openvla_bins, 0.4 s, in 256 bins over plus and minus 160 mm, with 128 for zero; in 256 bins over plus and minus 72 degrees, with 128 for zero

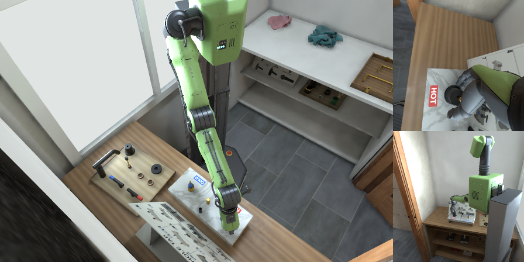R 125 339 1048, -12 14 98, 24 96 -11, 66, tips 15 6 125, 24 87 126, 7 88 125, -10 40 66. Camera 1160, -3 -61 -79

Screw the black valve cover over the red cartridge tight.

130 126 129 125 71 64 177 128 128 128 128 128 128 128 128 128 128 128 128
